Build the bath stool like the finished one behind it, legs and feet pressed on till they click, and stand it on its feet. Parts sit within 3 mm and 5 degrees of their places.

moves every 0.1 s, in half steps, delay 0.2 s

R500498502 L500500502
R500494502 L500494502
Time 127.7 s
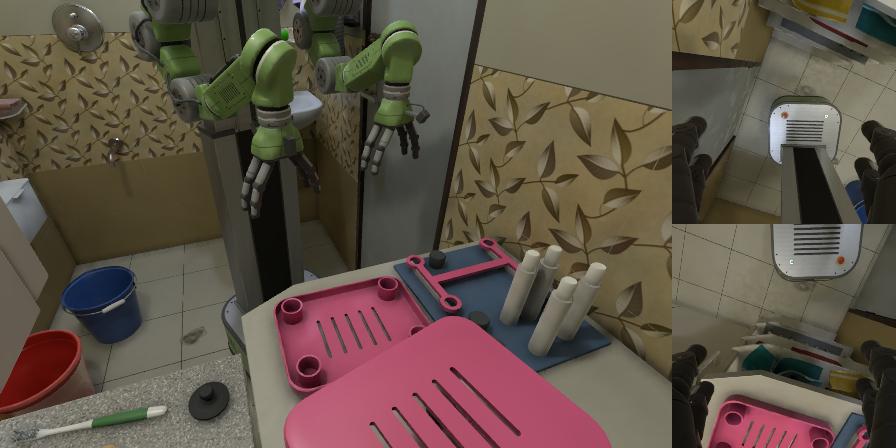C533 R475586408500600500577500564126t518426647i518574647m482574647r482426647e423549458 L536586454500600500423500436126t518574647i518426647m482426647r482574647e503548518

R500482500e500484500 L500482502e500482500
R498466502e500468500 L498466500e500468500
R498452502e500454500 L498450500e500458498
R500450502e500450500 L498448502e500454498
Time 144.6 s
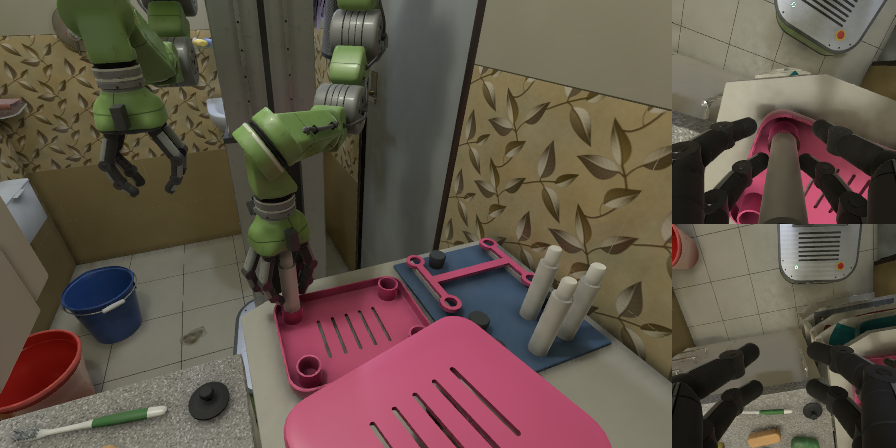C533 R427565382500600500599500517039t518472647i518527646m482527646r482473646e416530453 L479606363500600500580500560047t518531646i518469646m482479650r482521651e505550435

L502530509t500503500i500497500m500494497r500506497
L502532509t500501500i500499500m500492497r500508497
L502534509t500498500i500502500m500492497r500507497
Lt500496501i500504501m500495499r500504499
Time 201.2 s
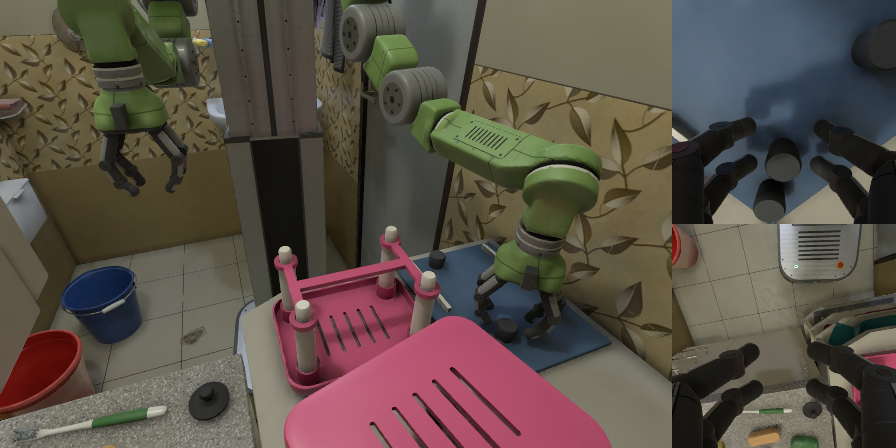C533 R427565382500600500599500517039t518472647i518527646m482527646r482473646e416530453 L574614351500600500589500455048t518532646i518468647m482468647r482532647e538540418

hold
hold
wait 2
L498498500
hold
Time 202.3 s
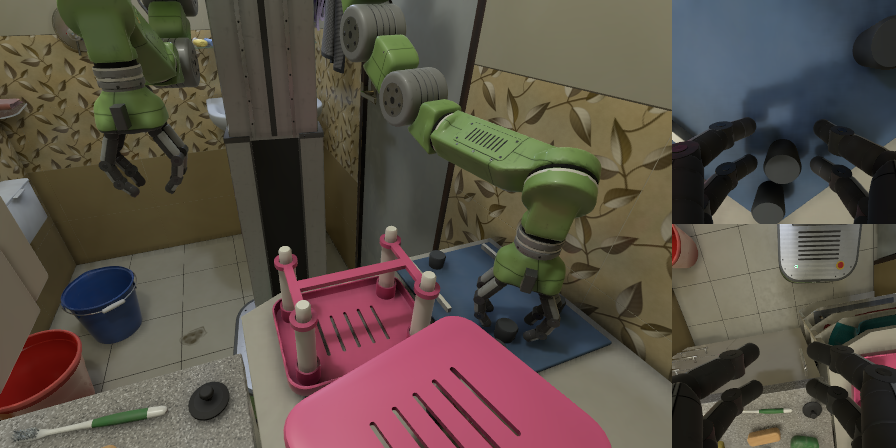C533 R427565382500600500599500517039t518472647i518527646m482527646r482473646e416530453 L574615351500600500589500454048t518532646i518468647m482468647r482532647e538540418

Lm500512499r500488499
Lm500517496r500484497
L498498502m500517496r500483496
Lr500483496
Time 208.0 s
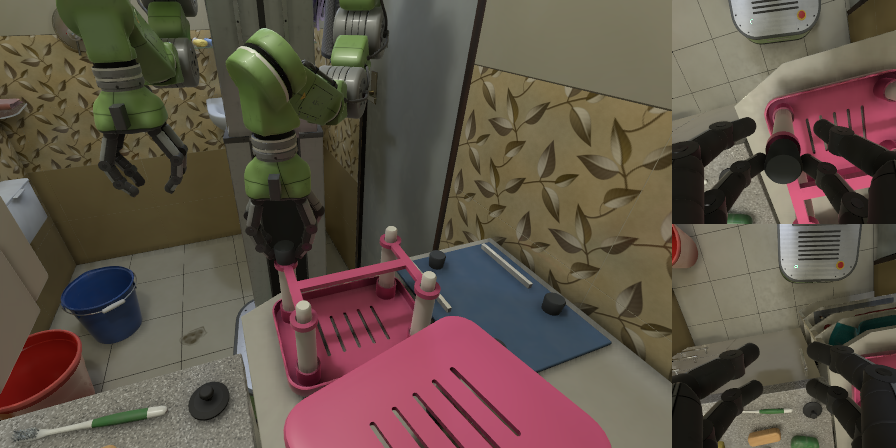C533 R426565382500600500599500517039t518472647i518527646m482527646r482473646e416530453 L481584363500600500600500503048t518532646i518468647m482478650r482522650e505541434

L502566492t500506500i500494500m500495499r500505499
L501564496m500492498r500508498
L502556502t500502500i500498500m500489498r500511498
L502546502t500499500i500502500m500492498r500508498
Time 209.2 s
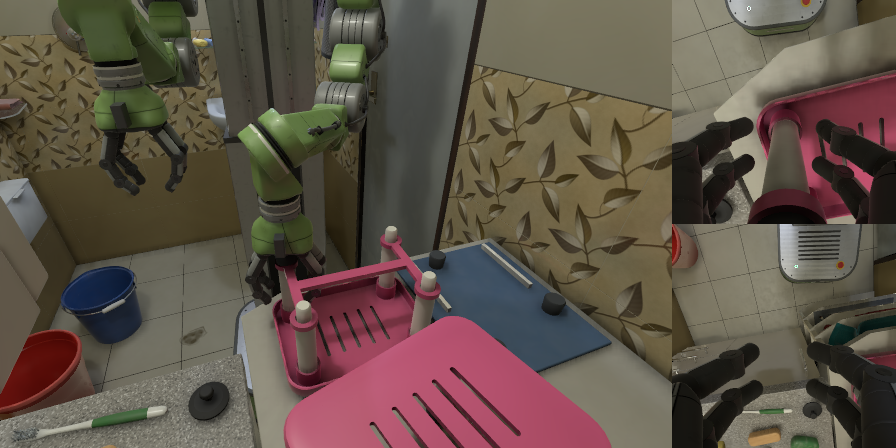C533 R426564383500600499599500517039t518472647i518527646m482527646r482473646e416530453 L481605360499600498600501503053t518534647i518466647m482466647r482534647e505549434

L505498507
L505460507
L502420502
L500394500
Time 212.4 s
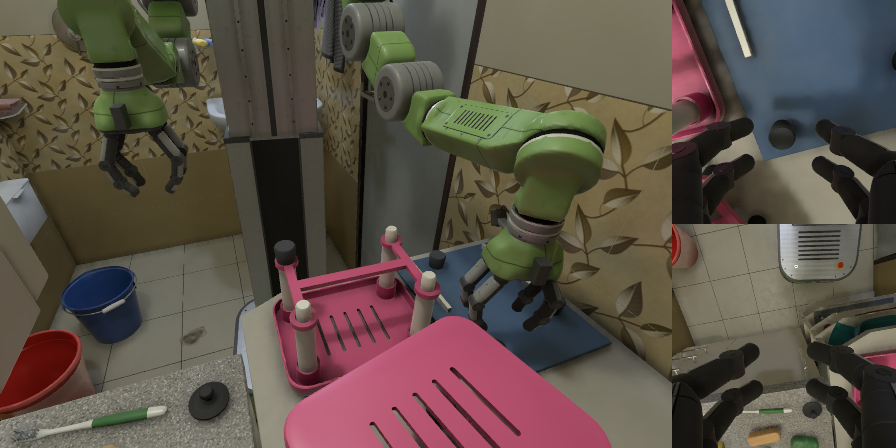C533 R427565382500600500599500517039t518472647i518527646m482527646r482473646e416530453 L563601341500600500600500501052t518534647i518466647m482466647r482534647e534536413

L498538502t500498500i500502500m500502500r500498500
L498540502
L498534502
L498530502m500499500
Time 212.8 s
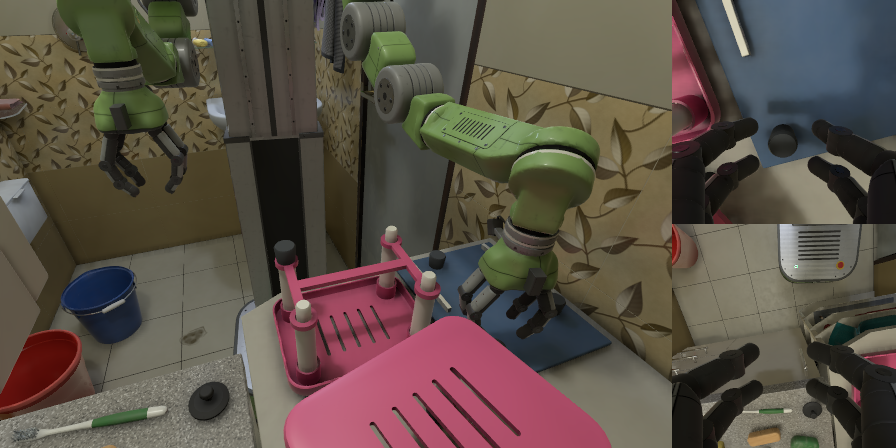C533 R427565382500600500599500517039t518472647i518527646m482527646r482473646e416530453 L563606341500600500600500501046t518531646i518470646m482470646r482530646e534537412

L498530502i500499500
L500524502
L500514502
L500506502
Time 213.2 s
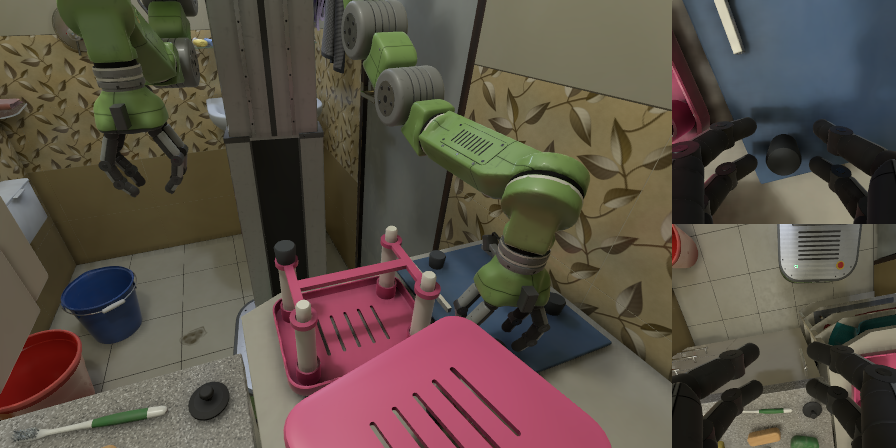C533 R427565382500600500599500517039t518472647i518527646m482527646r482473646e416530453 L563613341500600500600500501047t518532647i518468647m482468647r482531646e534538412

hold
hold
hold
L499498504500498500500
Lm500509500r500491500
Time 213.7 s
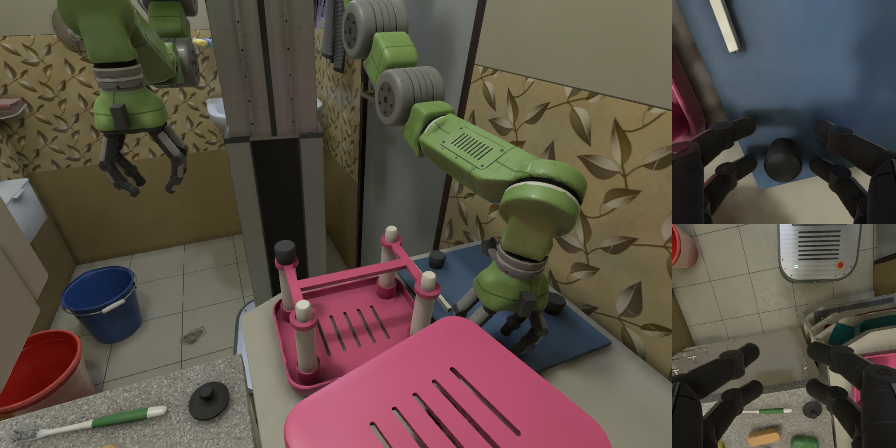C533 R427565382500600500599500517039t518472647i518527646m482527646r482473646e416530453 L563615341500600500600500501048t518532647i518468647m482468647r482531646e534538412

Lm500513501r500487501
Lm500514501r500487501
Lm500514500r500486500
Lm500516498r500485498
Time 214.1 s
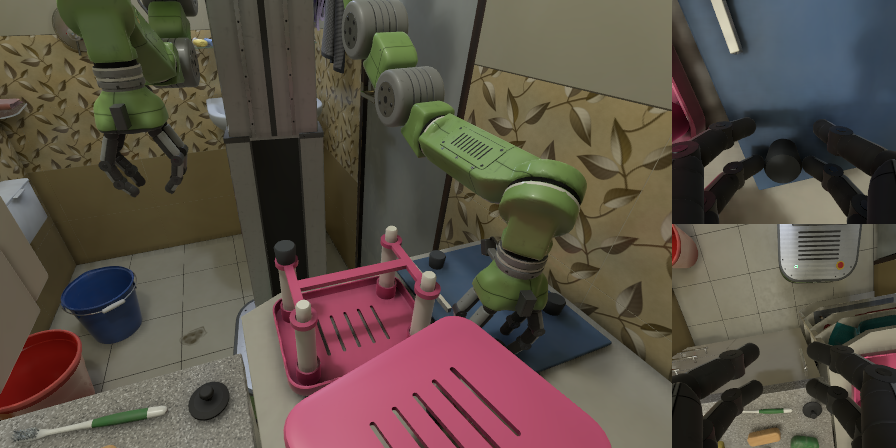C533 R427565382500600500599500517039t518472647i518527646m482527646r482473646e416530453 L563615341500600500600500502048t518532647i518468647m482477648r482523647e534538412

Lm500518496r500483497
Lr500483496
hold
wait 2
L500468502
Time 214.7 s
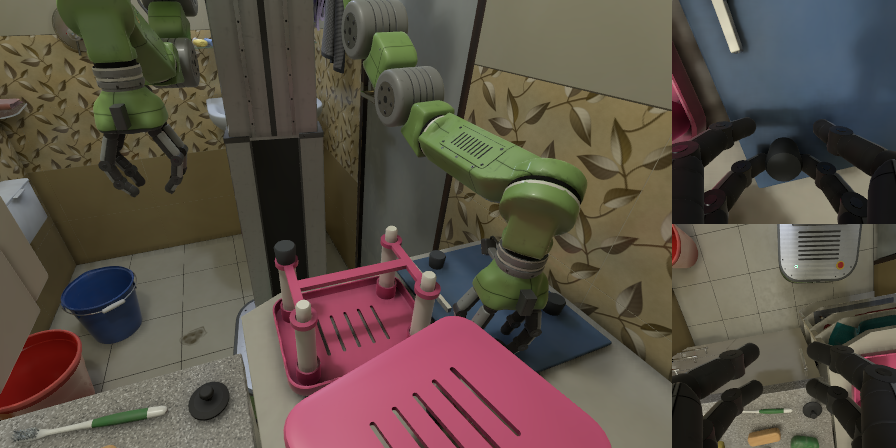C533 R427565382500600500599500517039t518472647i518527646m482527646r482473646e416530453 L563614341500600500600500502048t518532647i518468647m482480650r482521650e534538412

L498432500
L495406497
L486400499
L474398499
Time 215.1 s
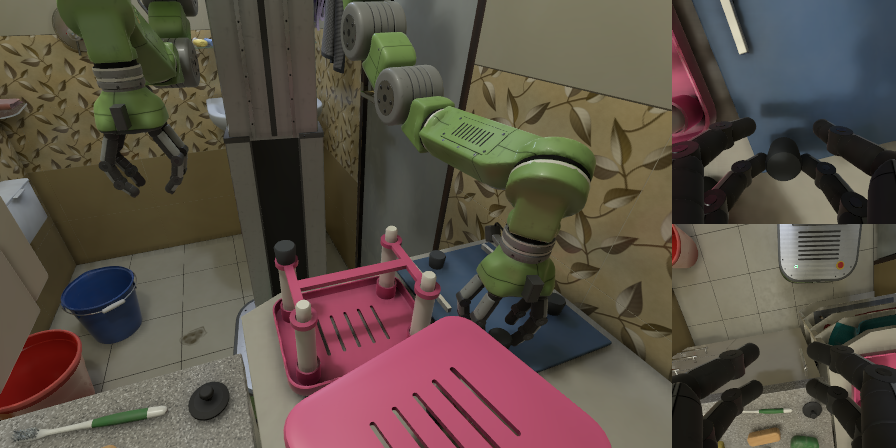C533 R427565382500600500599500517039t518472647i518527646m482527646r482473646e416530453 L563606341500600500600500502048t518532647i518468647m482479650r482521650e534538412

L462398496
L450404495
L436412495
L421426496502498500500
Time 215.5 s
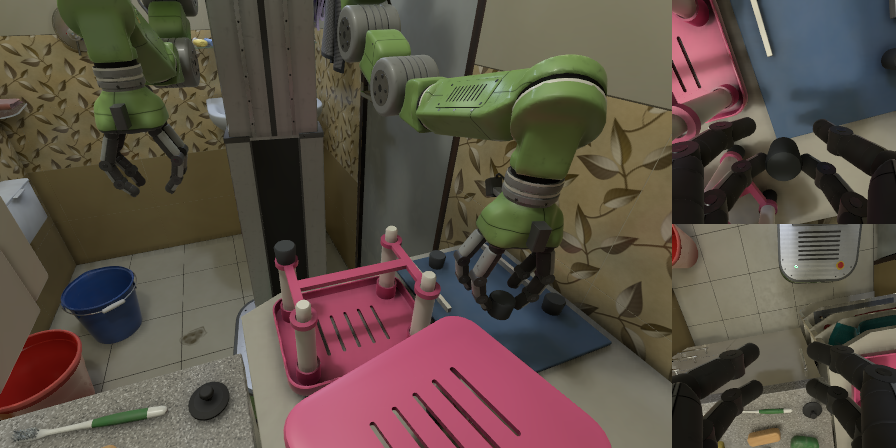C533 R427565382500600500599500517039t518472647i518527646m482527646r482473646e416530453 L557585340501600499600499502048t518532647i518468647m482479650r482521650e532534413

L408438493
L397454494500498502500
L391466493500496502500
L389480495
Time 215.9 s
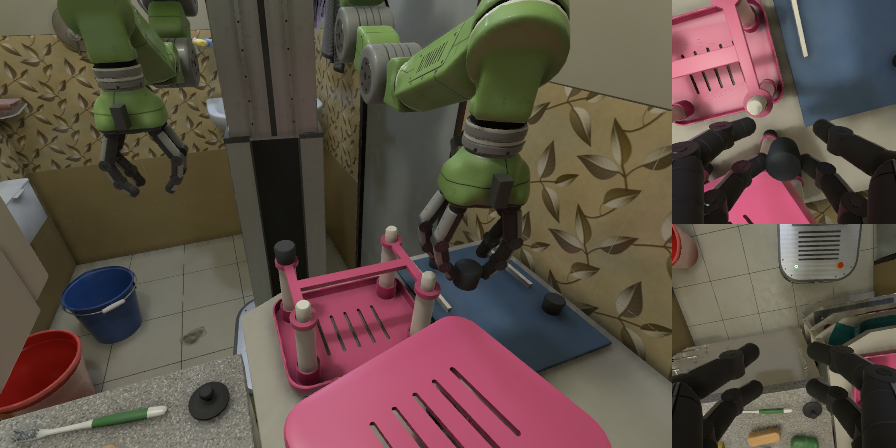C533 R427565382500600500599500517039t518472647i518527646m482527646r482473646e416530453 L540571338501600500600499503048t518532647i518468647m482480650r482521650e526529411

L385488494502496500500
L387496494
L391502495500498502500
L401504495500498502500
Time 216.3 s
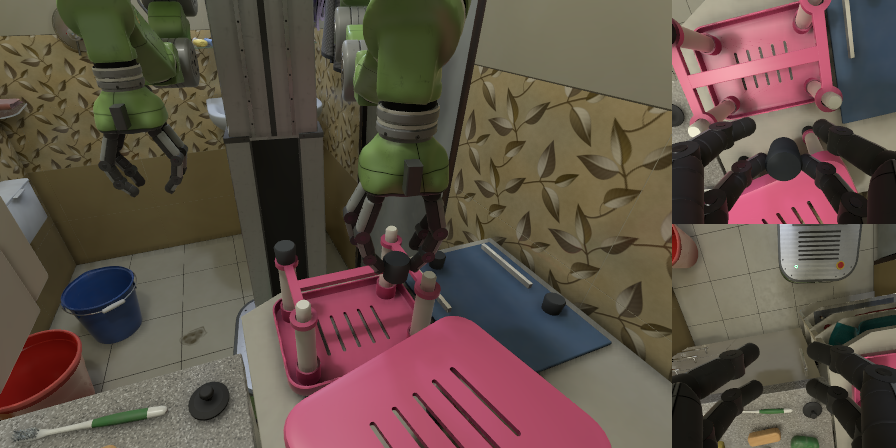C533 R427565382500600500599500517039t518472647i518527646m482527646r482473646e416530453 L516567336501600500600499506048t518532647i518468647m482480650r482521650e516527410

L409506497500498502500
L427506497
L445506499498498502500
L469502500
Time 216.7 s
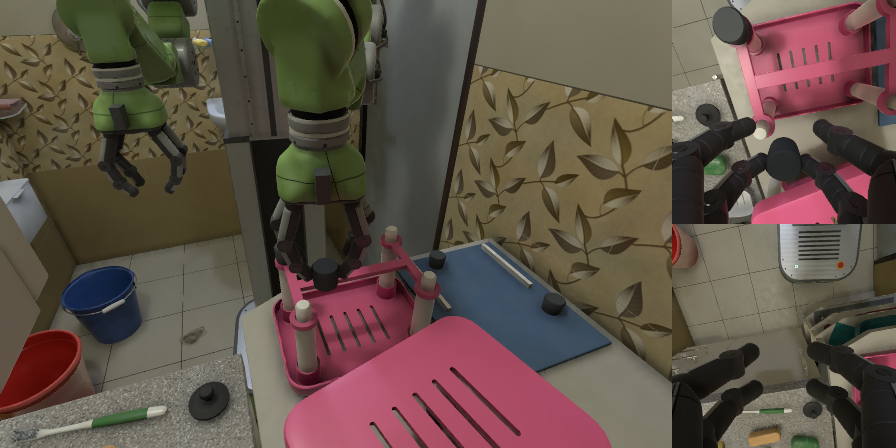C533 R426565382500600500599500517039t518472647i518527646m482527646r482473646e416530453 L496568335500600500600500507048t518532647i518468647m482480650r482521650e507528408

L489498502
L502498502500500500500
L503500503
hold
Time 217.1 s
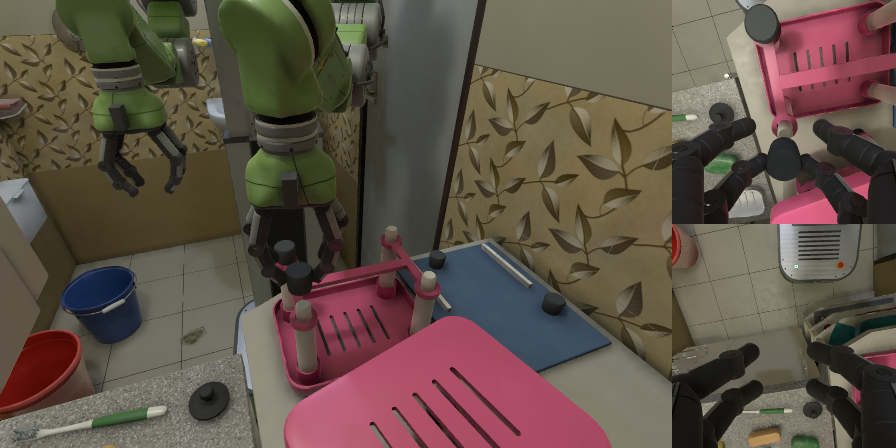C533 R426565382500600500599500517039t518472647i518527646m482527646r482473646e416530453 L490569334500600500600500508048t518532647i518468647m482479650r482521650e504529407

L502502502
L502520502
L502538502
L502538502
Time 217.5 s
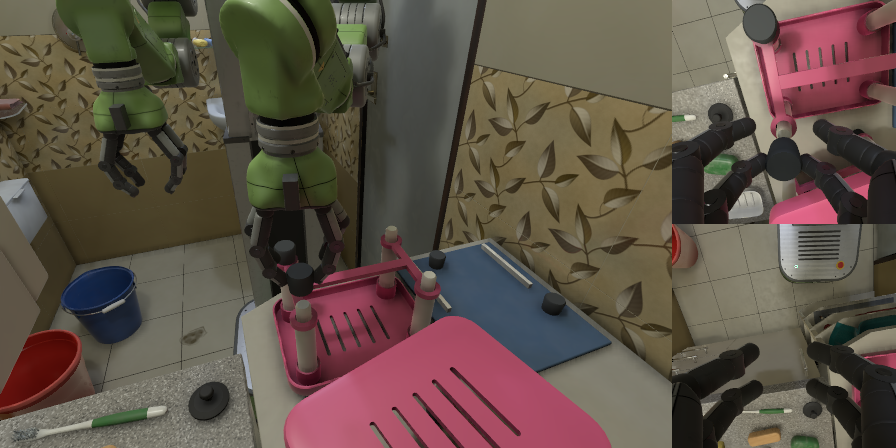C533 R427565382500600500599500517039t518472647i518527646m482527646r482473646e416530453 L490570334500600500600500508048t518532647i518468647m482479650r482521650e504529407

L502528502
L502520502
L502514502
L502512502
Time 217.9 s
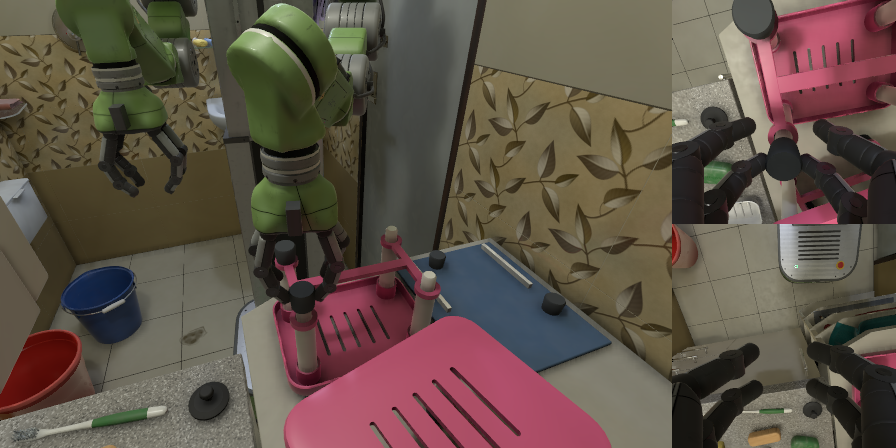C533 R427565382500600500599500517039t518472647i518527646m482527646r482473646e416530453 L490577334500600500600500508048t518532647i518468647m482480650r482521650e504532408

L502514502
L502514502
L502512500
hold
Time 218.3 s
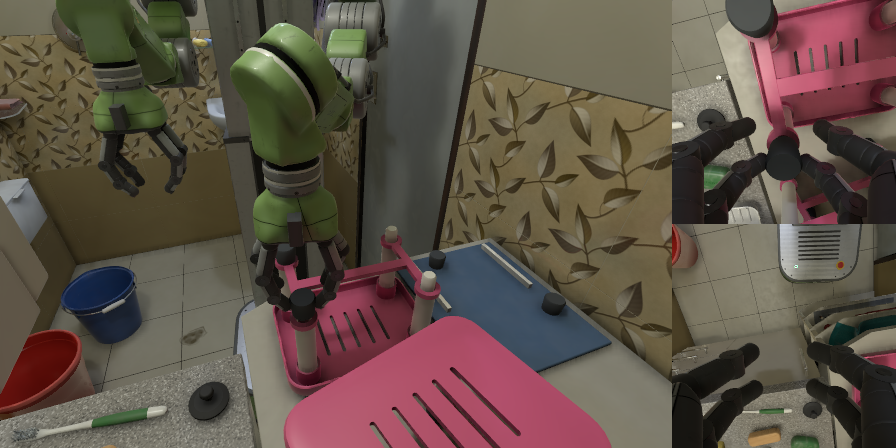C533 R426565382500600500599500517039t518472647i518527646m482527646r482473646e416530453 L490581334500600500600500508048t518532647i518468647m482479650r482521650e504534408

L502504502
hold
hold
L500500502m500513497r500487497
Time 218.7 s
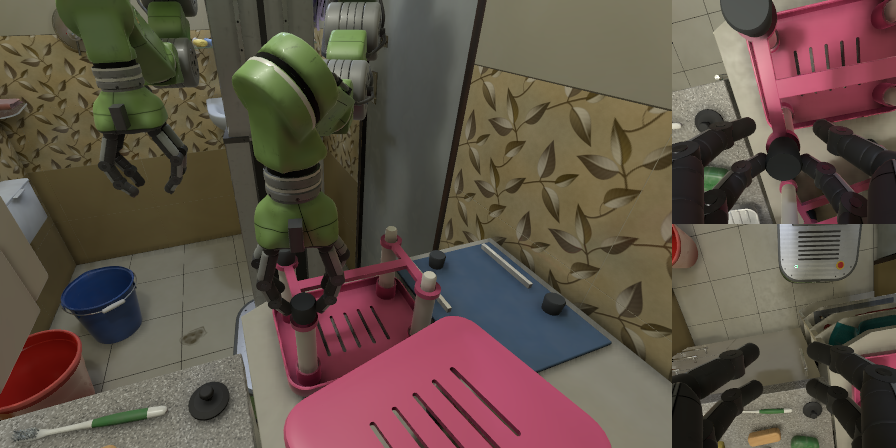C533 R426565382500600500599500517039t518472647i518527646m482527646r482473646e416530453 L491582334500600500600500508048t518532647i518468647m482479650r482521650e504535409

L500504500m500504499r500496499
L500512498m500499500r500501500
L501524494t500502500i500498500
L502542490t500503500i500497500m500498500r500502500
L502554488t500504500i500496500m500497500r500502500
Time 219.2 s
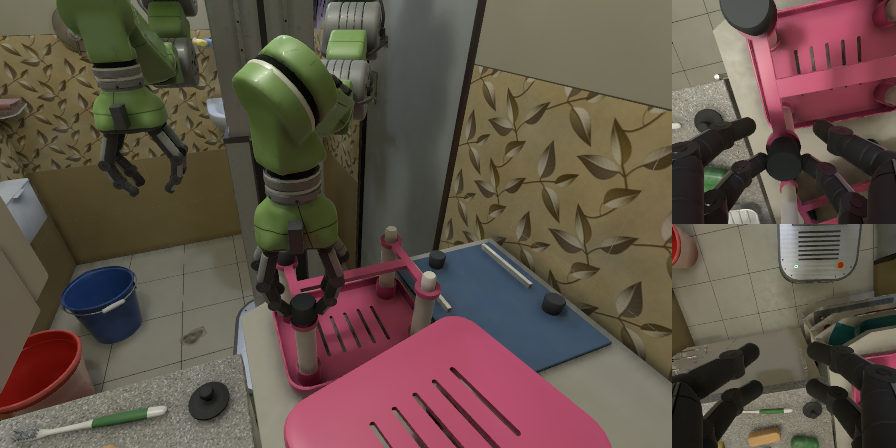C533 R427565382500600500599500517039t518472647i518527646m482527646r482473646e416530453 L490583334500600500600500508048t518532647i518468647m482479650r482522650e504535408

L503564495t500506500i500494500m500494499r500506499
L502564498t500505500i500494500m500491497r500509497
L500556502t500502500i500497500m500489497r500511497
L500546502t500499500i500501500m500492498
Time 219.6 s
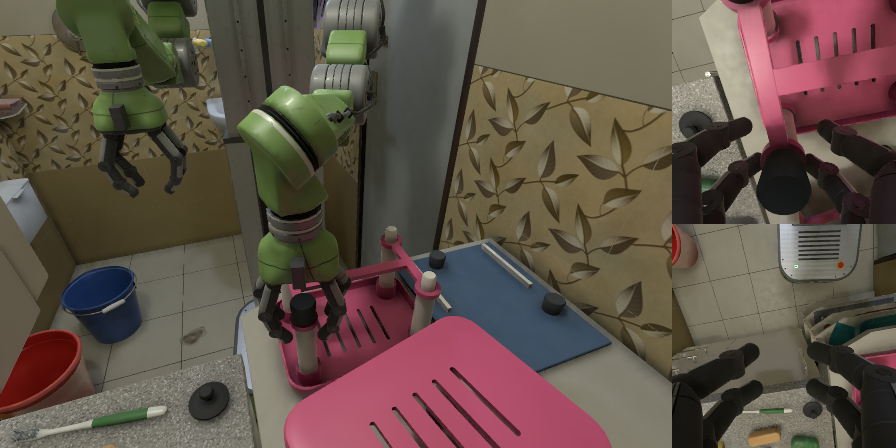C533 R426565381500600500599500517039t518472647i518527646m482527646r482473646e416530453 L491594331500600501600500508056t518536647i518464647m482475650r482525650e504537407

L502536502t500497500i500503500m500496499r500504499
L502528502t500496500i500504500
L502524502i500504500
L501530506t500498500
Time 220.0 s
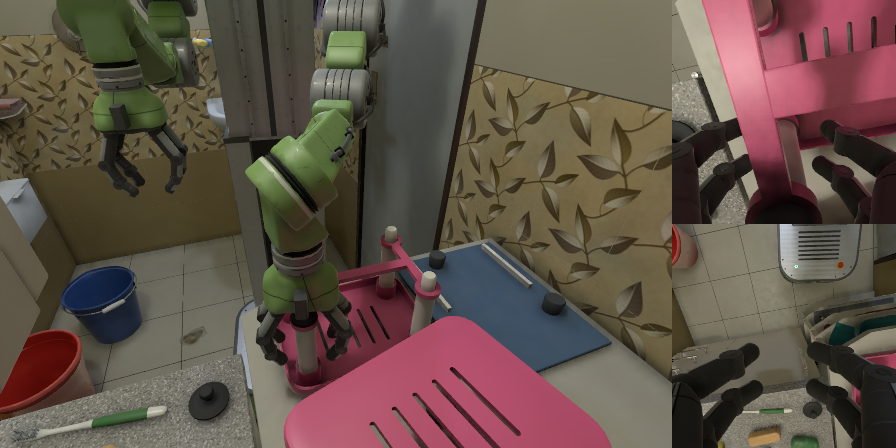C533 R426565382500600500599500517039t518472647i518527646m482527646r482473646e416530453 L491604331500600500600500508059t518537647i518462647m482466647r482535647e504538407

L503534507
L503536507r500499500
hold
L502536509
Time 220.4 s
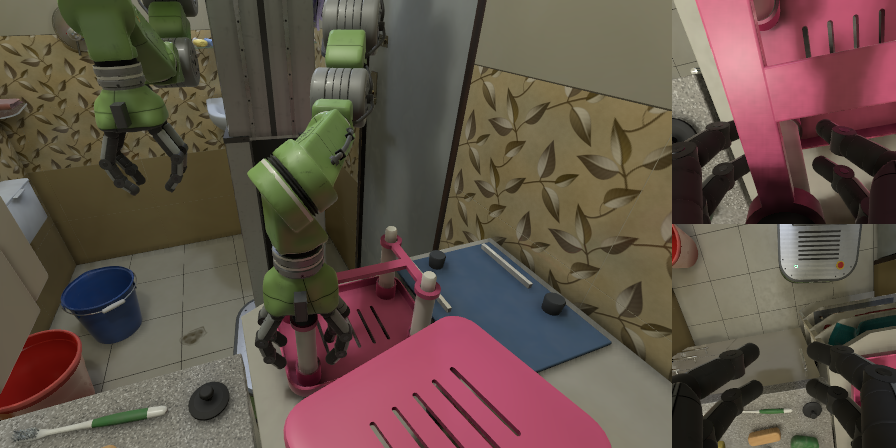C533 R426564383500600499599500517039t518472647i518527646m482527646r482473646e416530453 L490605331500600497600501508053t518534647i518466647m482466647r482535647e505538407

hold
hold
L504500509
L504462509
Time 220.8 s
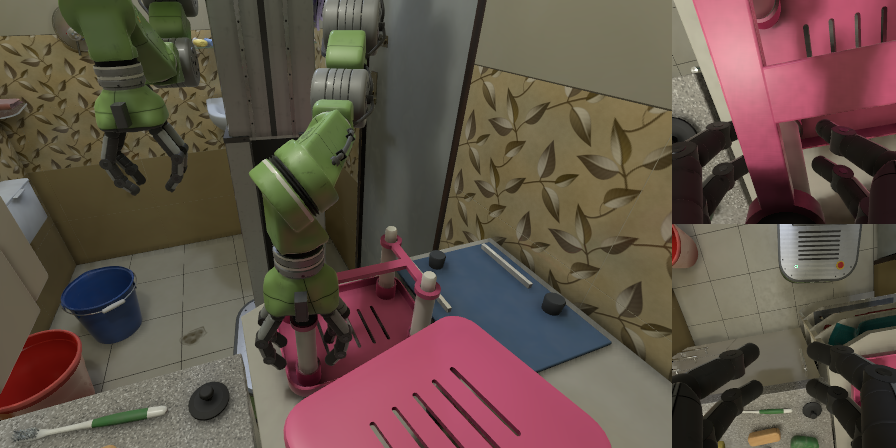C533 R427564383500600499599500517039t518472647i518527646m482527646r482473646e416530453 L490605330499600497600501508053t518534647i518466647m482466647r482534647e505538407

L502422502
L500396500
L499392506500498500500
L498396508502496500500
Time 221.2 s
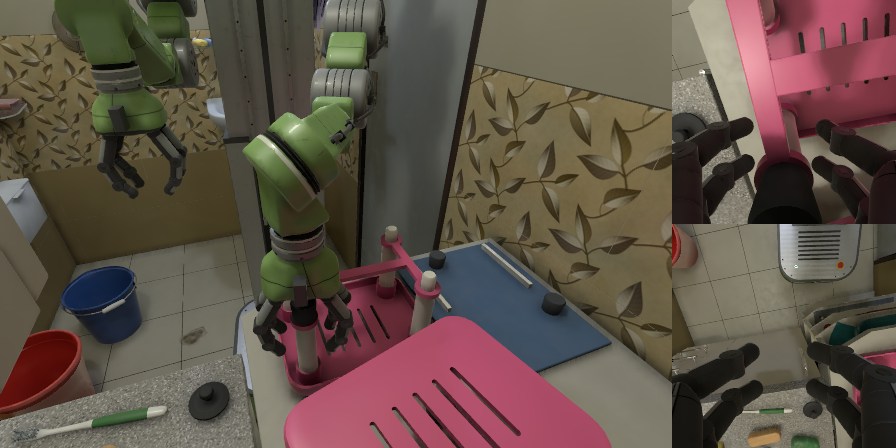C533 R427565381500600500599500517039t518472647i518527646m482527646r482473646e416530453 L491595330500600500600500508052t518534647i518466647m482466647r482534647e505538408

L501410506502490500500
L509424504502484500500
L531444509502478500500
L554460516500472500500
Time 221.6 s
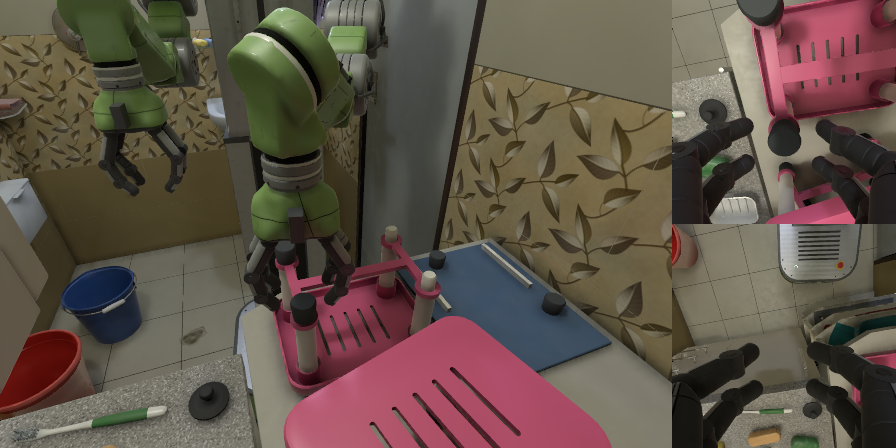C533 R426565382500600500599500517039t518472647i518527646m482527646r482473646e416530453 L491576332500600499599500513052t518534647i518466647m482466647r482534647e504532406

L577474524500466500500
L594484530500464500500
L603496534502462500500
L607506533502462498500
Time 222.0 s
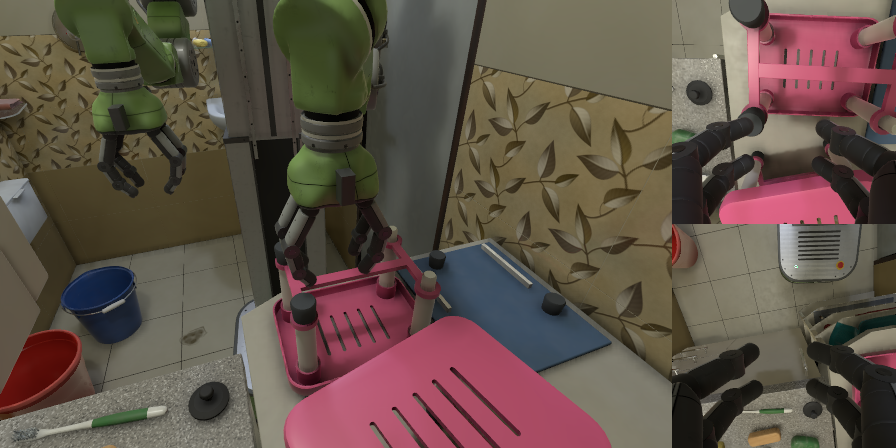C533 R426565381500600500599500517039t518472647i518527646m482527646r482473646e416530453 L503568335500600499594501534052t518534647i518466647m482466647r482534647e509530408

L608516531502462498500
L608522531500460498500
L606526531500460500500
L606528531500462500500
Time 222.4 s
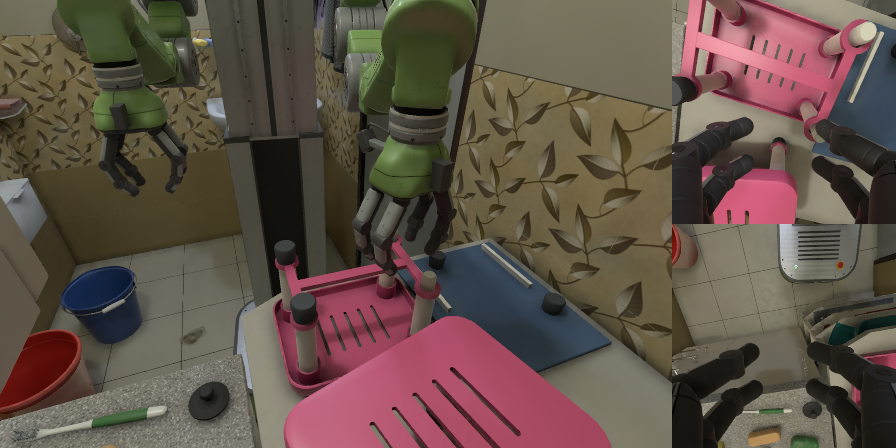C533 R427565382500600500599500517039t518472647i518527646m482527646r482473646e416530453 L526570342499600500581500559052t518534647i518466647m482466647r482534647e518533413

L606532533500464498500
L604536532500464498500
L602538530500466498500
L600540529500468498500
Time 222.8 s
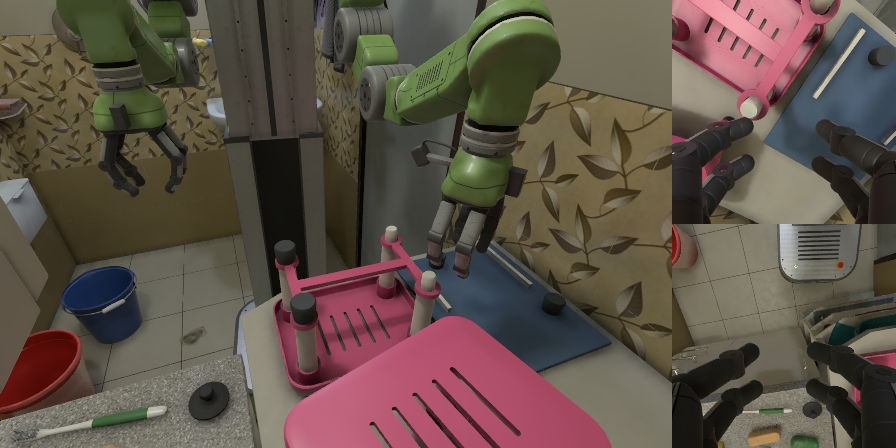C533 R427565382500600500599500517039t518472647i518527646m482527646r482473646e416530453 L548577348500600500561500579052t518534647i518466647m482466647r482534647e526538418

L596544531500470500500
L596548531500470500500
L592550530500472498500
L588548527498476498500
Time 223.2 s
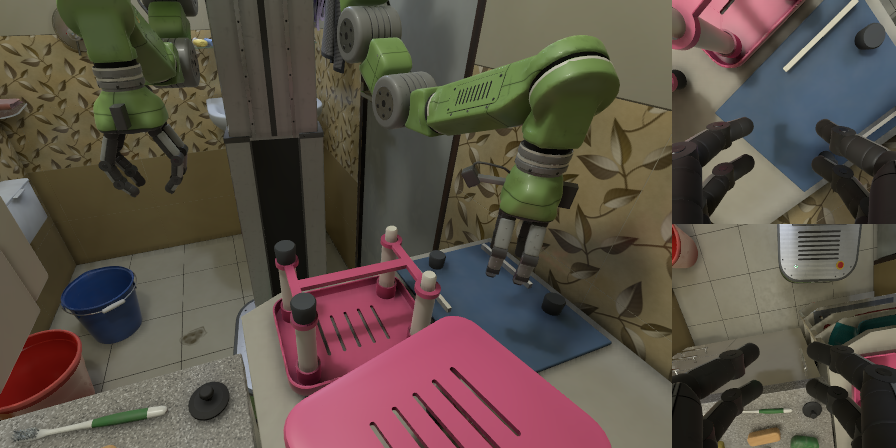C533 R427565382500600500599500517039t518472647i518527646m482527646r482473646e416530453 L569586354499600500541500591052t518534647i518466647m482466647r482534647e534542420

L581546525498478498500
L571540523498480498500
L555534520500484498500
L542526515500488498500
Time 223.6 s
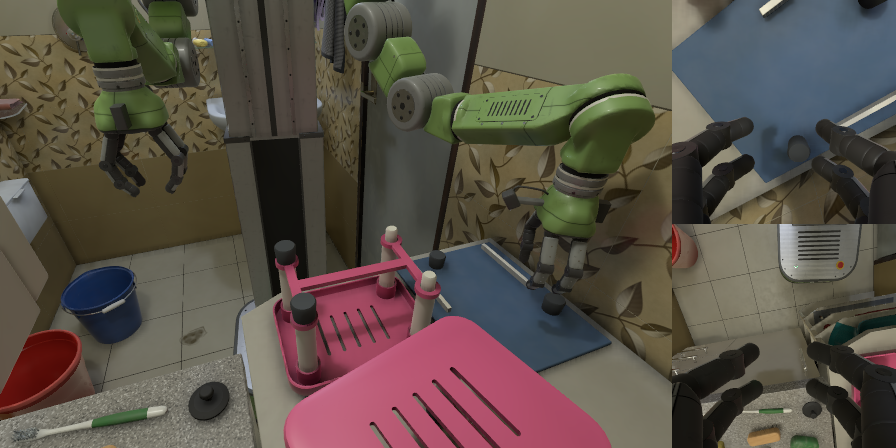C533 R427565382500600500599500517039t518472647i518527646m482527646r482473646e416530453 L587596360499600500524500597052t518534647i518466647m482466647r482534647e542543422

L521514508
L505502503
hold
hold
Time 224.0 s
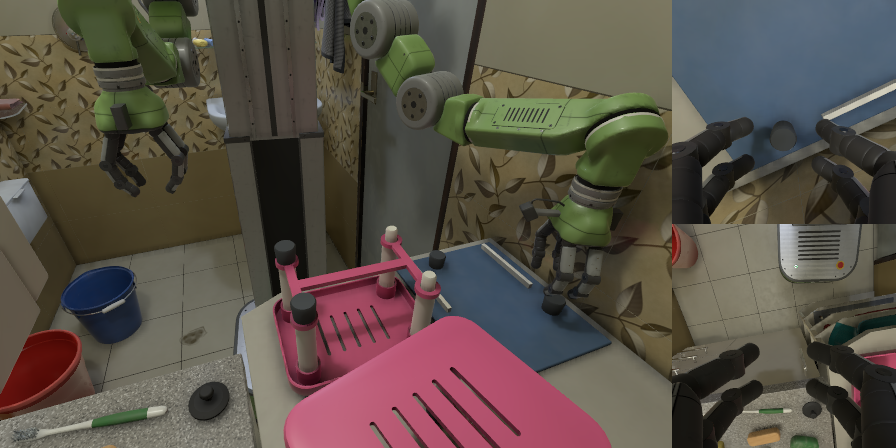C533 R427565382500600500599500517039t518472647i518527646m482527646r482473646e416530453 L595601362499600500517500598052t518534647i518466647m482466647r482534647e546542422

hold
hold
L496498501
hold
hold
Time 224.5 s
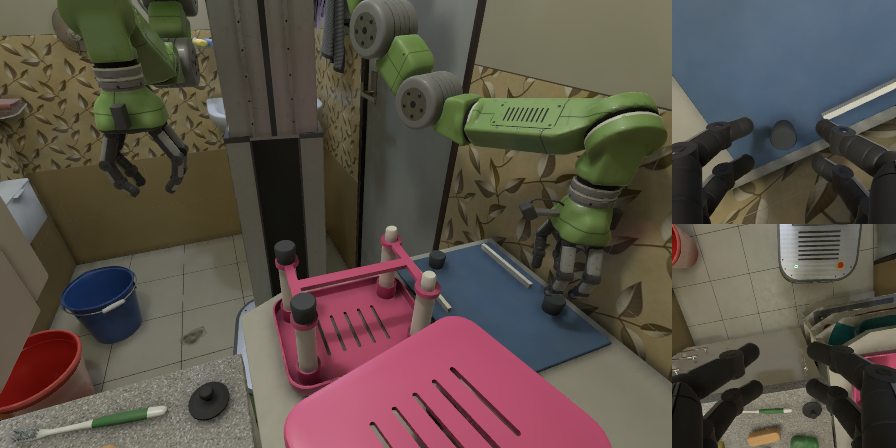C533 R427565382500600500599500517039t518472647i518527646m482527646r482473646e416530453 L595601362500600500518500598052t518534647i518466647m482466647r482534647e546542422

hold
L498518502t500498500i500503500m500503500r500496500
L498538502t500491499i500512498m500512498r500487498
L498542502t500497499i500504499m500504499r500495499
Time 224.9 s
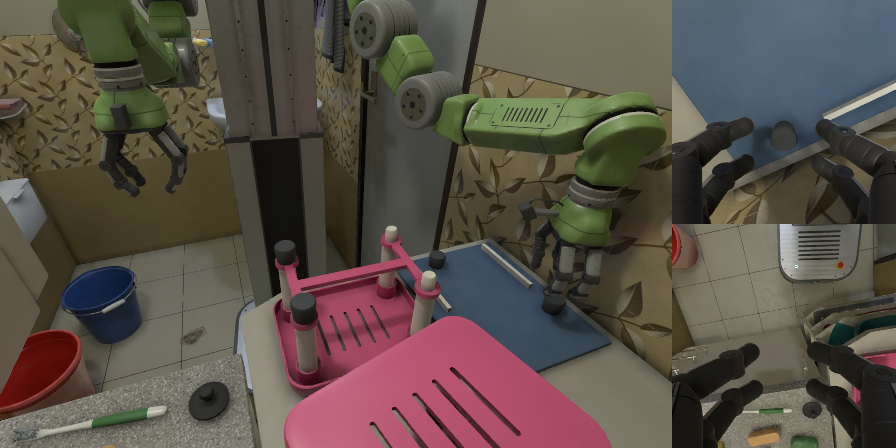C533 R427565382500600500599500517039t518472647i518527646m482527646r482473646e416530453 L594601362500600500518500598052t518534647i518466647m482466647r482534647e546543422

L498532500498500500500t500501500i500498500m500499500r500503500
L498530502m500495501
L497528503
L499522504
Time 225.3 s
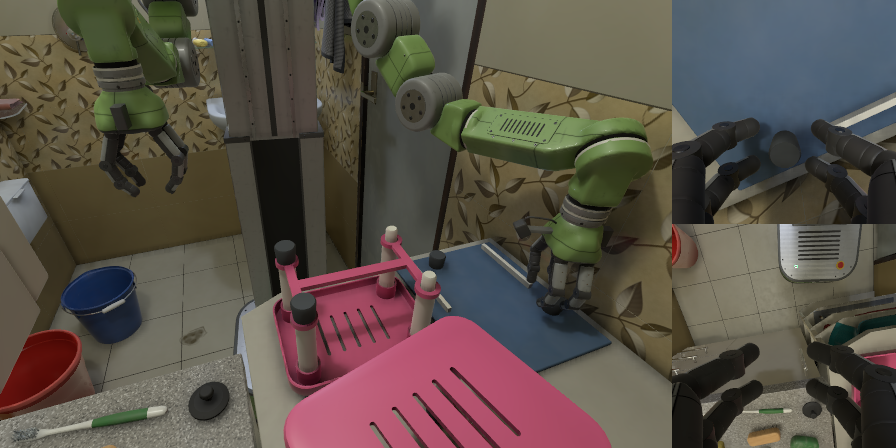C533 R427565382500600500599500517039t518472647i518527646m482527646r482473646e416530453 L594610362500600500518500598045t518531646i518470646m482470646r482529646e546543422

L498514502
L498506502
L498502502
hold
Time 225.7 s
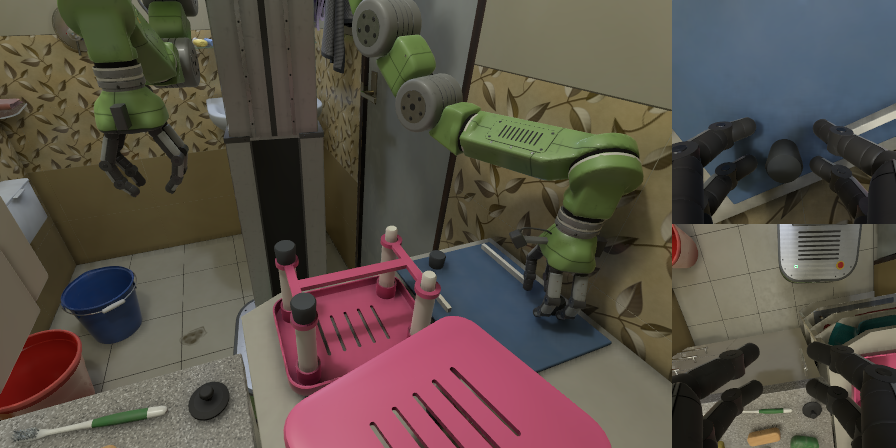C533 R427565382500600500599500517039t518472647i518527646m482527646r482473646e416530453 L594614362500600500518500598048t518532646i518468646m482468647r482532646e546544422

hold
Lm500509500r500491500
Lm500513501r500487501
Lm500513501r500487501
Lm500514499r500486499
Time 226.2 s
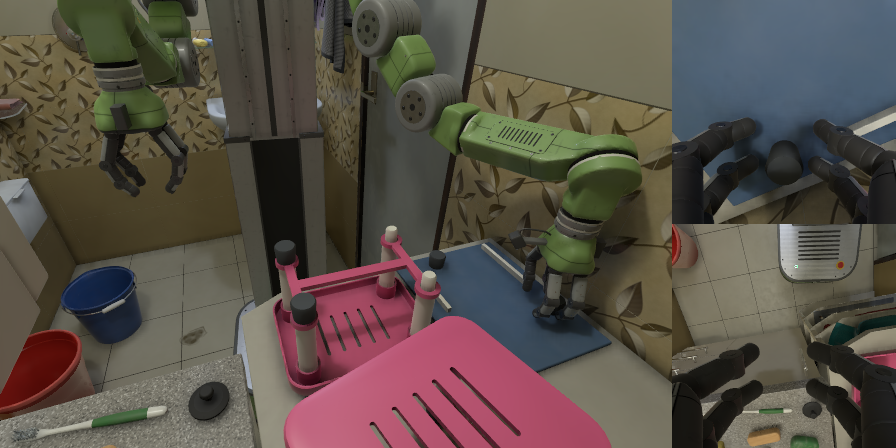C533 R427565382500600500599500517039t518472647i518527646m482527646r482473646e416530453 L594615362500600500518500598048t518532646i518468646m482472647r482528647e546544422

Lm500515498r500485498
Lm500516497r500484497
Lm500517496r500484497
Lr500484496
